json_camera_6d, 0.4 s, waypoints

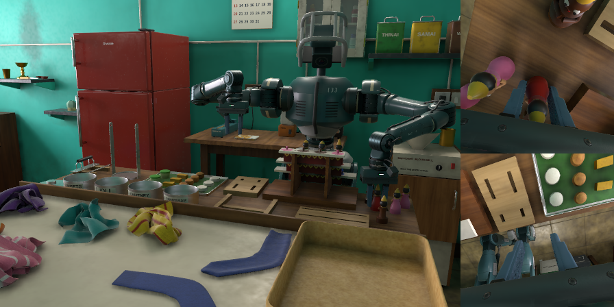R 14 -90 1587, 0 98 22, -94 -8 34, 42. L 488 165 1321, 0 97 22, -99 -2 11, 34. Base. Camera 475, 1 -98 -22
{"right": {"position": [0.014, -0.090, 1.587], "rotation": [-0.346, 0.204, -0.916, -0.938, -0.078, 0.337], "gripper": 0.042}, "left": {"position": [0.488, 0.165, 1.321], "rotation": [-0.109, 0.223, -0.969, -0.994, -0.023, 0.107], "gripper": 0.034}, "base": [0.000, 0.000, 0.000]}

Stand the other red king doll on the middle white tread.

{"right": {"position": [0.015, -0.090, 1.588], "rotation": [-0.338, 0.200, -0.920, -0.941, -0.070, 0.330], "gripper": 0.042}, "left": {"position": [0.478, 0.114, 1.319], "rotation": [-0.099, 0.222, -0.970, -0.995, -0.021, 0.097], "gripper": 0.000}, "base": [0.000, 0.000, 0.000]}
